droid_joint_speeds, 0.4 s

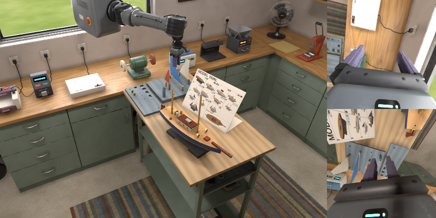R joints 99 80 -116 126 -76 -8 31, 327 -390 364, 0 0 -100, -97 -23 0, 28. L joints -23 130 0 128 -62 26 124, 266 428 459, -34 4 -94, 21 98 -3, 94. Torso joints 773. Base. Camera -826 -1561 1237, 53 59 -61, 75 -66 0

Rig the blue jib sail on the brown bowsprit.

[0.00, 0.00, 0.00, 0.00, 0.00, 0.00, 0.00, 0.70, 0.00, 0.00, 0.00, 0.00, 0.00, 0.00, 0.00, 0.00, 0.000, -0.100, -0.029, 0.403]
